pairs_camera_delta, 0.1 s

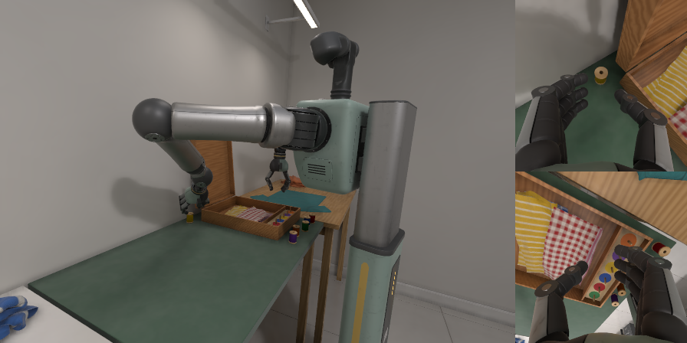R 98 81 1243, -6 99 16, 100 5 6, 39, tips 0 -30 145, 23 28 146, 0 28 146, -23 28 146. L -280 151 1084, -34 57 75, 90 -2 43, 40, tips 0 30 145, 23 -28 147, 0 -28 146, -23 -28 147. Base. Camera 437, 5 -99 -16

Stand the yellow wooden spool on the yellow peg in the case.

R: position x=+0 y=+0 z=+0 grip=+1 thumb thumb_x=+0 thumb_y=+0 thumb_z=+0 index index_x=+0 index_y=+0 index_z=+0 middle middle_x=+0 middle_y=+0 middle_z=+0 ring ring_x=+0 ring_y=+0 ring_z=+0 | L: position x=-6 y=+8 z=+11 rotation rx=+0.0 ry=+0.8 rz=+0.1 grip=+1 thumb thumb_x=+0 thumb_y=+0 thumb_z=+0 index index_x=+0 index_y=+0 index_z=+0 middle middle_x=+0 middle_y=+0 middle_z=+0 ring ring_x=+0 ring_y=+0 ring_z=+0 | base forward=+0 left=+0 turn_left=+0.0
